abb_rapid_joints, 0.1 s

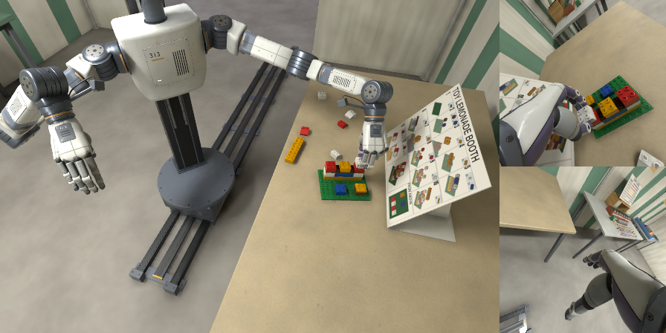R joints 76 59 -41 109 -112 100 -142, 539 -315 273, 0 0 -100, 100 0 0, 96, tips 15 -12 123, 21 106 124, 4 106 125, -13 107 122, -28 104 102. L joints 71 41 -42 43 78 -72 -39, 720 434 90, 1 -2 -100, -87 49 -2, 26, tips 15 -26 124, 23 -66 125, 6 -66 125, -10 -42 56, -22 -41 51. Torso joints 582. Base. Camera 1154 -161 838, -60 26 -76, 44 90 -3
T_ROB_R: MoveAbsJ [75.9,58.7,-40.5,109.4,-111.8,100.2,-142.3], vmax, fine, tool0;
T_ROB_R: g_MoveTo 96.0;
T_ROB_R: Set_thumb [15.0,-12.0,123.1];
T_ROB_R: Set_index [21.1,105.6,124.2];
T_ROB_R: Set_middle [4.0,106.3,125.3];
T_ROB_R: Set_ring [-12.5,106.7,121.6];
T_ROB_R: Set_little [-28.1,104.4,102.2];
T_ROB_L: MoveAbsJ [71.0,41.3,-41.9,42.7,77.7,-71.7,-38.8], vmax, fine, tool0;
T_ROB_L: g_MoveTo 25.7;
T_ROB_L: Set_thumb [14.7,-25.6,124.0];
T_ROB_L: Set_index [23.4,-66.2,125.5];
T_ROB_L: Set_middle [5.8,-66.3,125.2];
T_ROB_L: Set_ring [-10.3,-42.3,55.8];
T_ROB_L: Set_little [-21.9,-41.5,50.7];
Set_torso [581.8];
Set_base [0.0,0.0,0.0];

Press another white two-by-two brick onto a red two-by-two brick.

T_ROB_R: MoveAbsJ [76.0,58.3,-40.7,109.1,-112.1,100.2,-142.4], vmax, fine, tool0;
T_ROB_L: MoveAbsJ [70.1,40.7,-41.7,41.5,77.8,-70.6,-39.9], vmax, fine, tool0;
T_ROB_L: g_MoveTo 10.7;
T_ROB_L: Set_thumb [17.9,-52.7,114.6];
T_ROB_L: Set_index [21.6,-51.7,121.2];
T_ROB_L: Set_middle [5.4,-52.7,120.0];
T_ROB_L: Set_ring [-10.1,-42.1,56.0];
T_ROB_L: Set_little [-21.3,-41.1,50.8];
Set_base [0.0,-0.1,0.0];
